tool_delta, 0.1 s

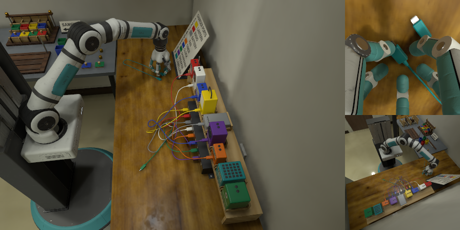R -60 882 1036, -2 100 -2, -82 0 57, 41, tips 0 -29 147, 27 -9 147, 16 23 147, -17 23 147, -27 -9 147. Base. Camera 906, 1 78 63, 100 -1 0

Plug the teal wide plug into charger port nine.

R500500505500500500501t500500500i500500500m500500500r500501500l499500500 B500500500
